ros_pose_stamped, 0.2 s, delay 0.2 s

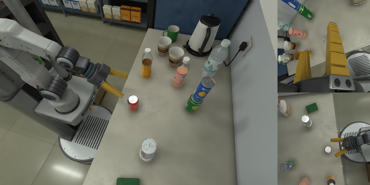R 417 55 179, 72 11 -68, -20 -91 -36, 91. Camera 598 -266 724, -15 50 -85, 96 28 -1
pose: {position: {x: 0.4171, y: 0.0548, z: 0.1786}, orientation: {x: -0.902, y: 0.167, z: -0.376, w: 0.130}}
gripper: {position: 0.0912}

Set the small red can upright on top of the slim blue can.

pose: {position: {x: 0.4172, y: 0.0552, z: 0.1536}, orientation: {x: -0.902, y: 0.168, z: -0.376, w: 0.129}}
gripper: {position: 0.0908}
